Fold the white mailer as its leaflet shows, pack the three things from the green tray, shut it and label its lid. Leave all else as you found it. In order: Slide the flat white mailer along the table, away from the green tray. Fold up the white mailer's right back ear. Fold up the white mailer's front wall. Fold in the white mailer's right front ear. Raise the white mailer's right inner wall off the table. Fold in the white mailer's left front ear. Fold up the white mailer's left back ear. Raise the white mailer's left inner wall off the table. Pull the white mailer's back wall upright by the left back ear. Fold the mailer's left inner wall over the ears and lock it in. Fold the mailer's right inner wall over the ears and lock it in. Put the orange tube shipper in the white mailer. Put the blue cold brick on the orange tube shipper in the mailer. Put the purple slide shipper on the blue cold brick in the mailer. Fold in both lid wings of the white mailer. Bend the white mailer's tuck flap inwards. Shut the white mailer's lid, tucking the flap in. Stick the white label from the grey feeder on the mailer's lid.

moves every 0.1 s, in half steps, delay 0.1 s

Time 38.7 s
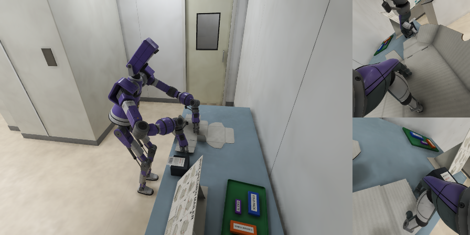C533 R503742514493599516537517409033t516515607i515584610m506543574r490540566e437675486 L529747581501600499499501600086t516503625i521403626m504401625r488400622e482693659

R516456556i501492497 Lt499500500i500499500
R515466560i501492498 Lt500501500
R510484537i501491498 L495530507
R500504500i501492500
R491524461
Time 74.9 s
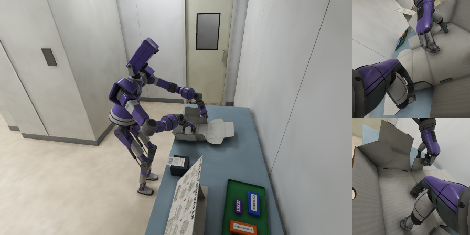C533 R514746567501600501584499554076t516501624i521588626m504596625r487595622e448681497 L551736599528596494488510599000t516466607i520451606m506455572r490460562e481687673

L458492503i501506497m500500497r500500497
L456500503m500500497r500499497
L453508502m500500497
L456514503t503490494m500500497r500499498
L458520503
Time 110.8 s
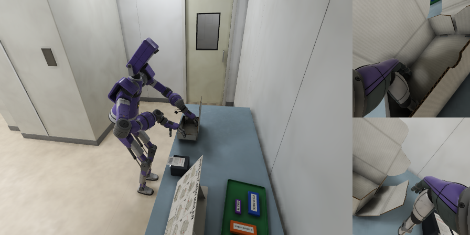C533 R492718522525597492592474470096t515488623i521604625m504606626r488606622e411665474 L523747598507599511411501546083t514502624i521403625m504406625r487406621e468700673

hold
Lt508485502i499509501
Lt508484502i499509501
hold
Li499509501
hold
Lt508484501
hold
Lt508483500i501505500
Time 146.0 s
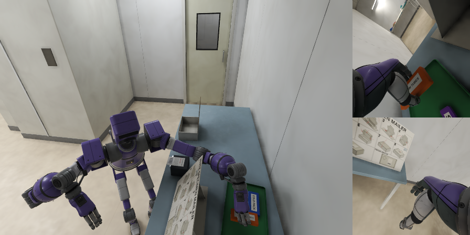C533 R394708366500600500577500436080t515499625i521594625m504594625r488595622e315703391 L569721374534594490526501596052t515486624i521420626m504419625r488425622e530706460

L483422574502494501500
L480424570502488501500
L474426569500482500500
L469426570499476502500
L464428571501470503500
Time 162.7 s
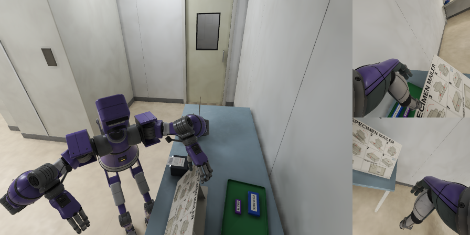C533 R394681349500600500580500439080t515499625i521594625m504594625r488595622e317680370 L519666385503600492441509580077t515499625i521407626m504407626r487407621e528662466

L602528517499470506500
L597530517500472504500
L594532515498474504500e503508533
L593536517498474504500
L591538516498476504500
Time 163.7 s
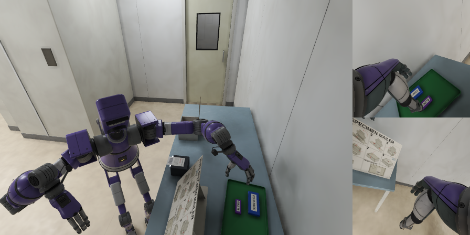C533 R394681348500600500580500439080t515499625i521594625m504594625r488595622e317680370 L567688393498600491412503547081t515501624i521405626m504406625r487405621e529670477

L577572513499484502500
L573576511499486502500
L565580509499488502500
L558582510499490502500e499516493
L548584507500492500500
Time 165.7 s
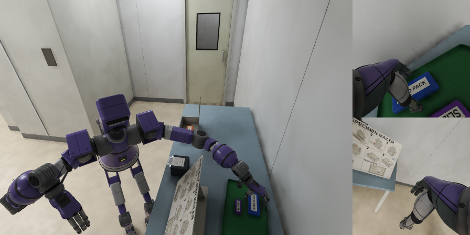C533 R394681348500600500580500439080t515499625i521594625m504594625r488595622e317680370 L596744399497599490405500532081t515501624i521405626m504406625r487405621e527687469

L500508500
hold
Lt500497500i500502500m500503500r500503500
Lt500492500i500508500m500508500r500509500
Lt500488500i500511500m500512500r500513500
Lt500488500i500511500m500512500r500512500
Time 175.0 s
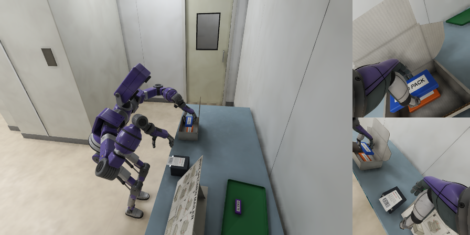C533 R470682454500600500597500523080t515499625i521594625m504594625r488595622e404680409 L518724573499599490401500516054t515488624i521420626m504420626r488420621e450679644

L502562500t501487499m500505499
L500550500
L500538500
L500528500
L500518500
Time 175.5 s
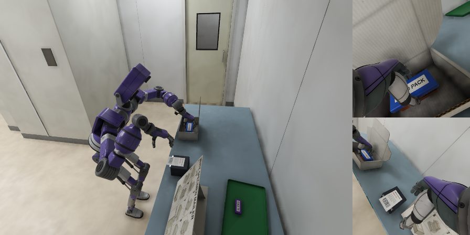C533 R470681454500600500597500523080t515499625i521594625m504594625r488595622e404680409 L518739573499599490401500516053t515488625i521420626m504420626r488420621e450685643

L500510500t500491499i500504499m500503499
Lt500497500i500501500m500501500r500501500
Lt500501500i500499500m500499500r500499500
Lt500501500i500499500m500499500r500498500
Lt500502500i500498500m500498500r500498500
Lt500502500i500498500m500497500r500497500
Lt500505500i500494500m500494500r500494500
Lm500494500r500494500
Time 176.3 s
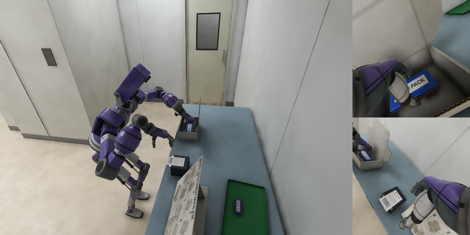C533 R470682454500600500597500523080t515499625i521594625m504594625r488595622e404680409 L518741573499599490401500516059t515491624i521417625m504417626r488417621e450686643

hold
hold
hold
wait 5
L500496500
L500474500
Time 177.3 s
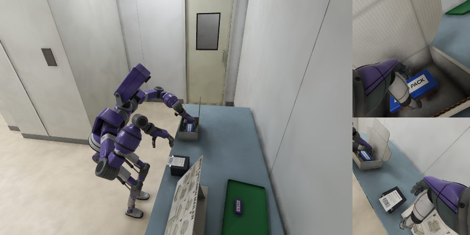C533 R470681454500600500597500523080t515499625i521594625m504594625r488595622e404680409 L518740573499599490401500516068t515495624i522412625m504411626r488411621e450686643

L498446500
L498418502
L498398502e503464505
L495396507
L495404515
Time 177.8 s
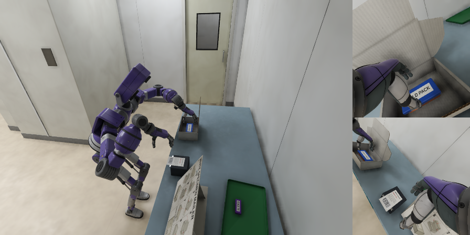C533 R470682454500600500597500523080t515499625i521594625m504594625r488595622e404680409 L517719574499599490401501516068t515495624i522412625m504411626r488411621e450679645

L496412527
L495414536t500497500i499503500m500503500r500503500
L496416529t500494500i499505500m500505500r500505500
L498416519i500505500m500505500r500505500
L498420500t500495500i500505500m500505500r500504500
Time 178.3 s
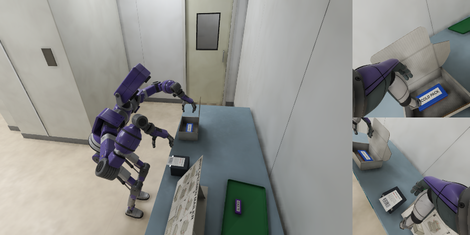C533 R470681454500600500597500523080t515499625i521594625m504594625r488595622e404680409 L516697581499599490401501516059t515490624i521416625m504416626r488416621e448673646

L497420486502502500500t500498500i500501500m500501500
L496422472504502497500t500493500i500504500m500502500e543478471
L498422462505502495500t499500500i500501500e549474463
L498420449507502494500t500496500i500504500m500503500e559468451
L497424437509504492500t500502500i500499500m500501500
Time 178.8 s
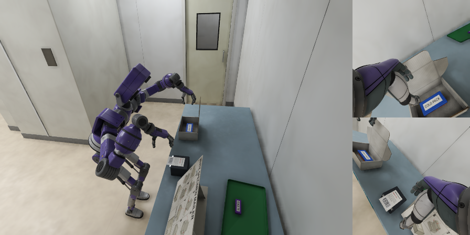C533 R470681454500600500597500522080t515499625i521594625m504594625r488595622e405680409 L516676573502600493402503518051t515486625i521420625m504419626r488418621e460667638

L498424423509504492500t500501500
L498430421509504492500
L499458447
L500484480
hold
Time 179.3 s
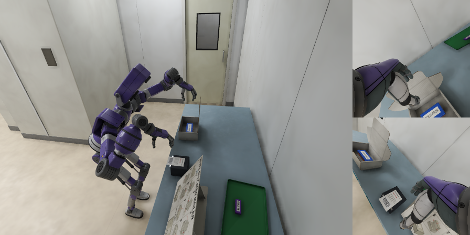C533 R470682454500600500597500523080t515499625i521594625m504594625r488595622e405680409 L515662558506600499402506520052t515487624i521419625m504419626r488418621e471659624

hold
hold
B502499494
B506497485
B511494474
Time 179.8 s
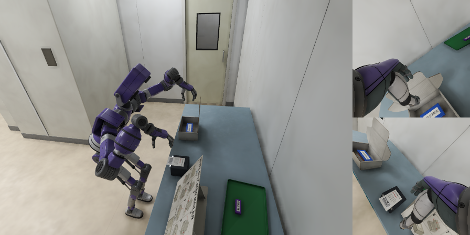C533 R470681453500600500598500521080t515499625i521594625m504594625r488595622e404680409 L516662557507600498403507521052t515487624i521419625m504419626r488418621e472659624

B516491463
B520489453
B523487443
B525485437
B528483429
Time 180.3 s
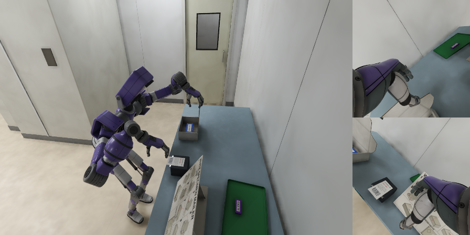C533 R462681430500600500600500503080t515499625i521594625m504594625r488595622e389680398 L527662523506600497408507539052t515487624i521419625m504419626r488418621e496659596

L499500498 B531482424
B532481421
B533480419
B532480419
B533480417
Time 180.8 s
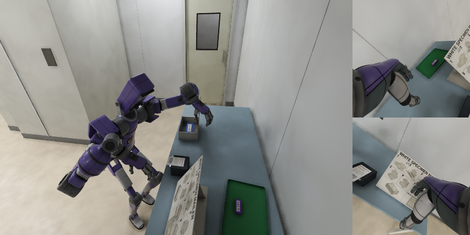C533 R442681396500600500597500475080t515499625i521594625m504594625r488595622e362680387 L530662468505600496423507563052t515487624i521419625m504419626r488418621e522659546

B532481420
B530482425
B528483429
B526485435
B523487443
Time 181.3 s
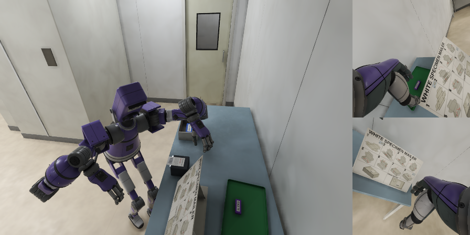C533 R414682372500600500586500450080t515499625i521594625m504594625r488595622e335680384 L519662417504600495443507582052t515487624i521419625m504419626r488418621e531659495

B519489453
B515491463
B511494474
B506497485
hold
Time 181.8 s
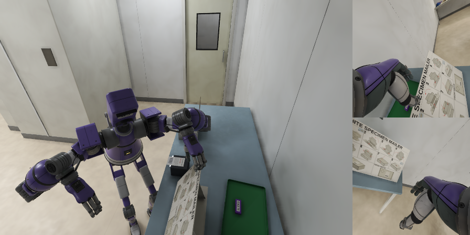C533 R400682363500600501580500439080t515499625i521594625m504594625r488595622e323680385 L509662395503600494453506588052t515487624i521419625m504419626r488418621e531659471

hold
hold
hold
hold
L535506514498484504500t500499500i500501500m500501500r500502500
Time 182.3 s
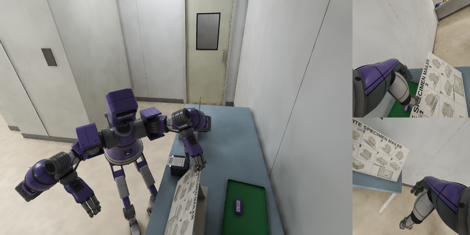C533 R400682363500600500580500439080t515499625i521594625m504594625r488595622e323680385 L509662395503600494453507588052t515487624i521419625m504419626r488418621e531659471

L571514528496470507500
L588522535496464507500
L587528532496464507500
L583534528496466507500
L580538524497468505500
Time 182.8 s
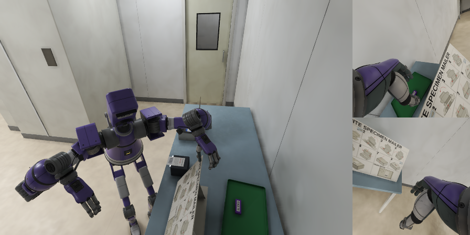C533 R400681363500600500580500439080t515499625i521594625m504594625r488595622e323680385 L527667402499600491431506572051t515486625i521420625m504420626r488420621e534663481

L578542519497472505500
L578546514497472505500e502514535
L577554509495472504500e501514532
L576560506495474504500e500516530
L575570504497476505500
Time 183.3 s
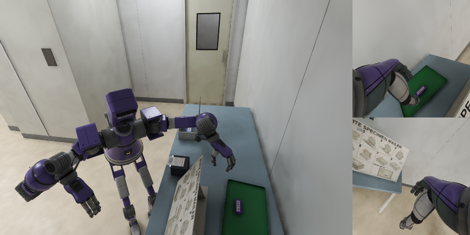C533 R400682363500600500580500439080t515499625i521594625m504594625r488595622e323680385 L548680406497599488415504552051t515486625i521420625m504420626r488420621e535668491

L578580503498476504500
L572588502498478504500
L566592499496480503500
L555594495496484503500
L543592491499488502500
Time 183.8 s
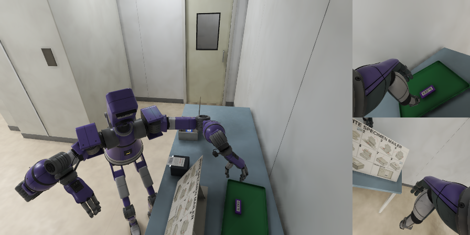C533 R400681363500600500580500439080t515499625i521594625m504594625r488595622e323680385 L567704406495599484406500533051t515486625i521420625m504420626r488420621e534675495

L531594480500492500500
L524596467498494499500e498528470
L516598457498496499500e496530461
L509592453498496499500e493532453
L502558467
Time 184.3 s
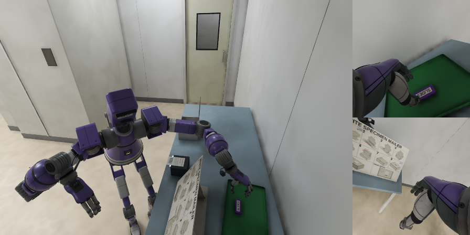C533 R400681363500600500580500439080t515499625i521594625m504594625r488595622e323680385 L574729398495599484404500528051t515486625i521420625m504420626r488420621e533683486

L499522486500500500500
hold
hold
hold
hold
L500520496
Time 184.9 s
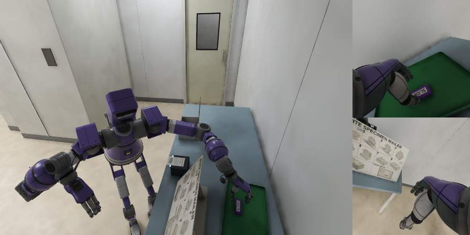C533 R400682363500600500580500439080t515499625i521594625m504594625r488595622e323680385 L573732396495599484404500528051t515486625i521420625m504420626r488420621e533684485

L498540490500502500500
L498550490
L500546496
L500540500
L500534500
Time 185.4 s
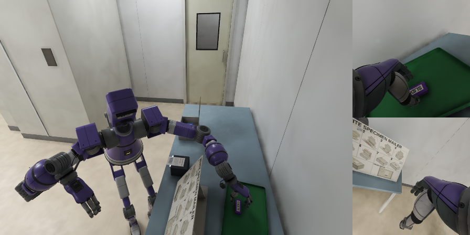C533 R400682363500600500580500439080t515499625i521594625m504594625r488595622e323680385 L573741394495599484404500529051t515486625i521420625m504420626r488420621e532688483

L500522500
hold
hold
L500500500t500497500i500503500m500503500r500502500
Lt500492500i500508500m500509500r500508500
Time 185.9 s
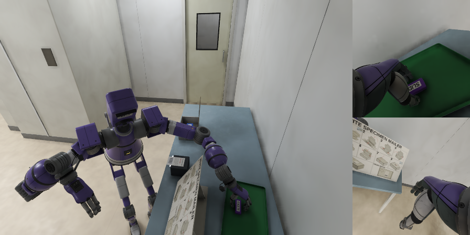C533 R400681363500600500580500439080t515499625i521594625m504594625r488595622e323680385 L573745394495599484404500529049t515485625i521421625m504421626r488420621e531690482

Lt500488500i500512500m500513500r500512500
Lt500489500i500512500m500513500r500512500
Lt500489500i500513500m500512500r500512500
Lt500499499i500501499m500501499r500506500
Lt500494498i500501499m500501498r500501500
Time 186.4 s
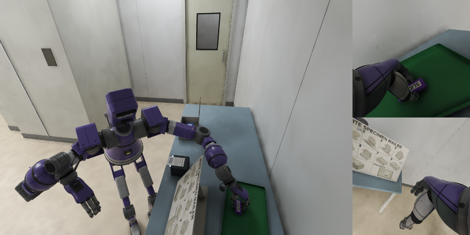C533 R400681363500600500580500439080t515499625i521594625m504594625r488595622e323680385 L573745394495599484404500529028t515477626i521434626m504435627r488435622e531690482

Lt500488496i500502498r500501500
Lt500487497i500504499m500502499r500501500
L500498500t500488497i500507498m500504499
L500492500t499489498r500503499
L500480500
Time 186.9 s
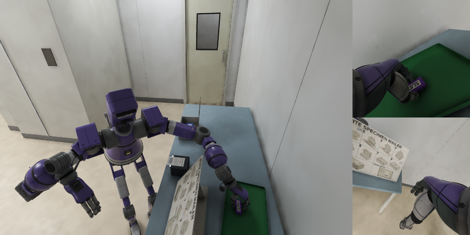C533 R400681363500600500580500439080t515499625i521594625m504594625r488595622e323680385 L573745394495599484404500529027t516475624i521432625m504433625r487435622e531690482

L500466500
L500448500
L501434503
L501422512500502500500
L499416527e510462528
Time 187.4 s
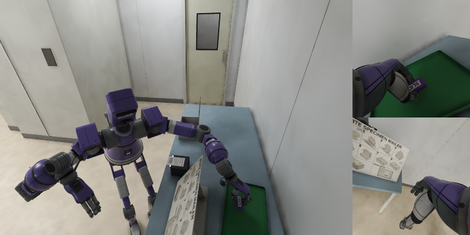C533 R400682363500600500580500439080t515499625i521594625m504594625r488595622e323680385 L573731395495599484404500529028t516476624i521433625m504434625r487435622e533685484

L500410543500504500500
L497404553500504500500
L490408545500506500500
L482408529500506500500
L469414511501510498500
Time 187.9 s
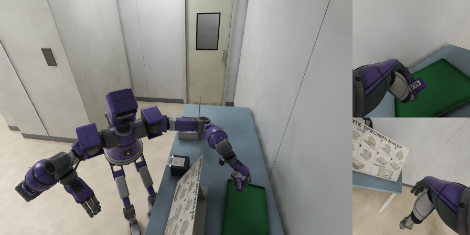C533 R400681363500600500580500439080t515499625i521594625m504594625r488595622e323680385 L571707406495599484406501533028t516476624i521433625m504434625r487435622e534676495

L457416500501512498500
L443418492501516498500
L430418488501520498500e501474489
L422424486501522498500t498488497i500505499
L420430485501522498500
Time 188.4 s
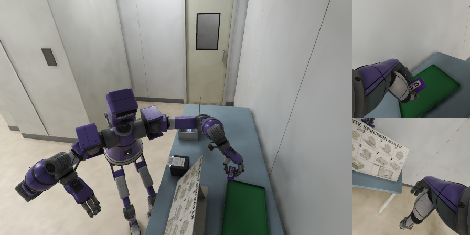C533 R400681363500600500580500439080t515499625i521594625m504594625r488595622e323680385 L558687405495599485411503545028t516476624i521433625m504434625r487435622e535671493

L416440483502522496500
L419450482502522496500
L420454480499522497500
L416458478499522497500
L415462477501522498500e495476459
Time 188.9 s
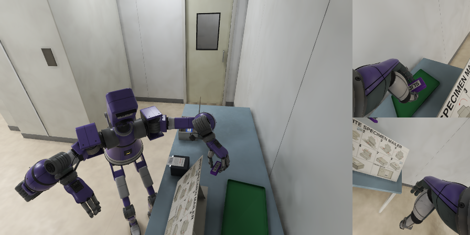C533 R400681363500600500580500439080t515499625i521594625m504594625r488595622e323680385 L534672399496599486423506564028t515476624i521433625m504434625r487435622e534666484

L414464475501522498500
L410466473500524496500
L408470469500526496500
L404474467502526496500
Re501500498 L401478466501526498500e480474440
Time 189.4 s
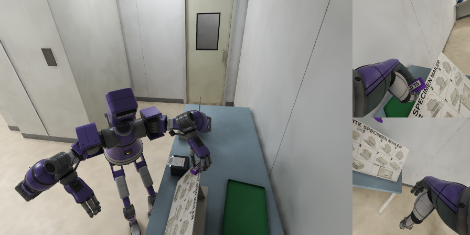C533 R400681363500600500580500439080t515499625i521594625m504594625r488595622e323680385 L511664392496599488439507579028t515476624i521433625m504434625r487435622e531661470

L397484464500526496500e476462447
L405490466500524496500e477466454
L439494479499516497500
L479500493
L500498500499502502500
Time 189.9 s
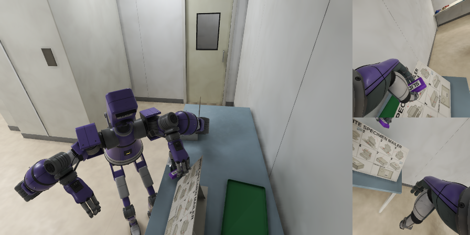C533 R400682363500600500580500439080t515499625i521594625m504594625r488595622e323680385 L492661386497599488453509588027t515476624i521433625m504434625r487435622e527654460

hold
hold
hold
B497502504
Lm500503499r501503499 B493506510
B487510517
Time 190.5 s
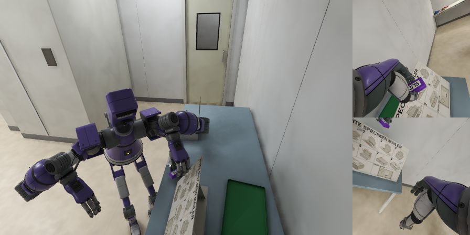C533 R400682363500600501580500440080t515499625i521594625m504594625r488595622e323680385 L492661386497599488453509588027t515476624i521433625m504434625r487435622e527655461

B482514524
B476518532
B472522538
B467525543
B463528549
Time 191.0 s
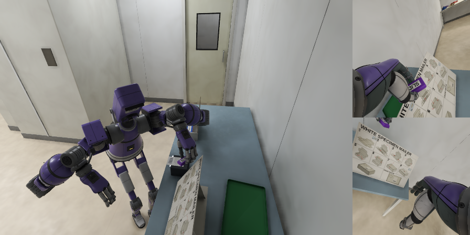C533 R416682378500600501586501449080t515499625i521594625m504594625r488595622e339680393 L505661411498599488444509582028t515476624i521433625m504434625r488435622e531655493

B459530555
B456532559
B454534561
B451535564
B450536566
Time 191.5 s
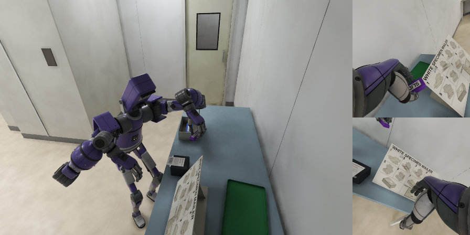C533 R438682406500600501594501465080t515499625i521594625m504594625r488595622e358680405 L519661455500599488430509570028t515476624i521433625m504434625r488435622e531655537

B448537567
B448537568
B449536567
B450536567
B452535563
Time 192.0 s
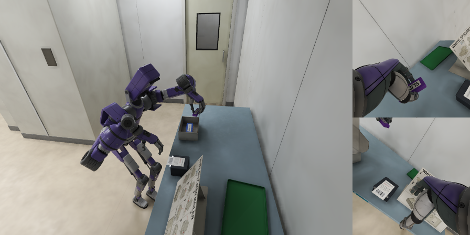C533 R460681454499600500600501491080t515499625i521594625m504594625r488595622e384680434 L525661522503599488413509549028t515476624i521433625m504434625r488435622e513655609

B454534561
L498500501 B457531556
B461529552
B465526548
B469523542
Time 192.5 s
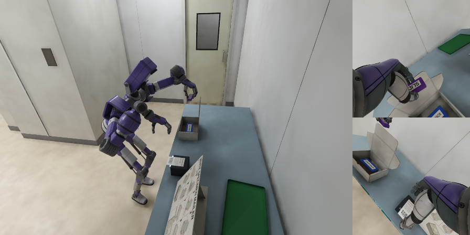C533 R467681491499600500599501510080t515499625i521594625m504594625r488595622e396680453 L518661570506599489406509532028t515476624i521433625m504434625r488435622e493655648

B473520536
B478517529
B484513523
B489509515
B495505507
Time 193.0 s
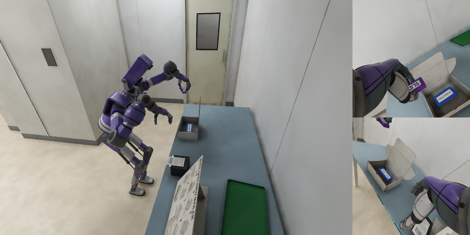C533 R468681515500600500597500523080t515499625i521594625m504594625r488595622e402680469 L509661600507599489402509520028t515476624i521433625m504434625r488435622e474655674

hold
hold
hold
hold
hold
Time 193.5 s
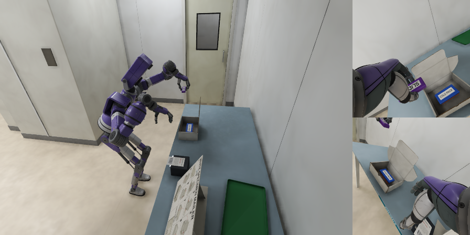C533 R468682517500600500597500524080t515499625i521594625m504594625r488595622e403680471 L509661602507599490402509519028t515476624i521433625m504434625r488435622e472655676

hold
hold
L511528475497498505500
L521558453494498509500
L527578440494498509500
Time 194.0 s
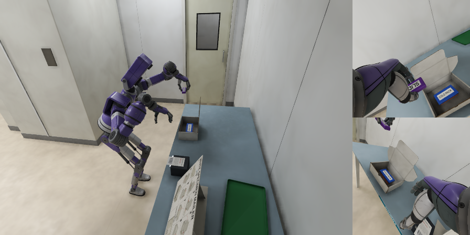C533 R468681517500600500597500524080t515499625i521594625m504594625r488595622e403680471 L510667598504599488402506518028t515476624i521433625m504434625r488435622e474657674

L526576444493498507500
L521578449493498507500
L517578452495498507500
L514582455497500505500e510536478
L512582457
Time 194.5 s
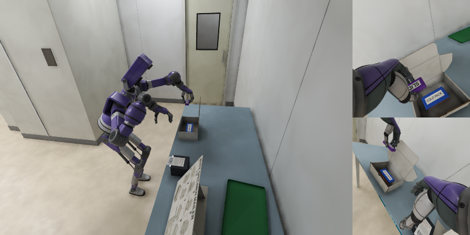C533 R468681517500600500597500524080t515499625i521594625m504594625r488595622e403680471 L515687584497599484401500516028t515476624i521433625m504434625r488435622e478668666

L510584459498500500500
L506586460
L505590464
L504590469e500542482
L504586479e498538490
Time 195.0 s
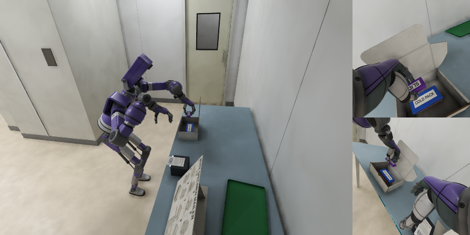C533 R468681517500600500597500524080t515499625i521594625m504594625r488595622e403680471 L517710575497599483401500516028t515476624i521433625m504434625r488435622e479679660

L504582491
L504580497
L502576500
L502562500
L500550502
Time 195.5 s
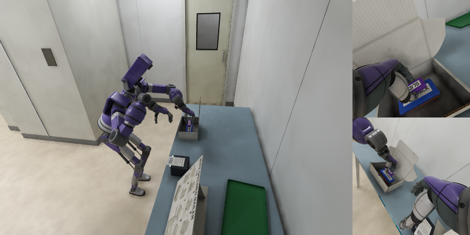C533 R468681517500600500597500524080t515499625i521594625m504594625r488595622e403680471 L518730573497599483401500516028t515476624i521433625m504434625r488435622e478689660

L500536500
L500526500e498506500
L500516500
Lt499492498i499504499m501502499
L500502500t500497500i500501500m500501500r500501500
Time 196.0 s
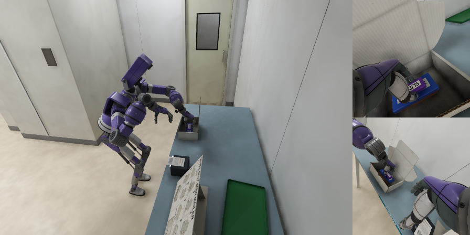C533 R468681517500600500597500524080t515499625i521594625m504594625r488595622e403680471 L518736573497598483401500517028t515476624i521433625m504433625r488435622e477691660

Lt500501500i500499500m500499500r500499500
Lt500501500i500498500r500498500
Lt500501500i500498500m500498500r500498500
Lt500502500i500497500m500497500r500497500
Lt500505500i500495500m500493500r500493500
Li500495500m500493500r500491500
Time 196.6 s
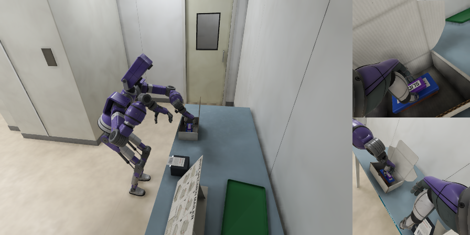C533 R468681517500600500597500524080t515499625i521594625m504594625r488595622e403680471 L518736573497598483401500516033t515478625i521430625m504431626r488432622e477692660

Li500496500
Lt500501500
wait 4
Rt500501500i500496500m500497500r500498500
Rt500507500i500491500m500491500r500492500 L500496500
R502500500t500511500i500487500m500488500r500489500 L500486500
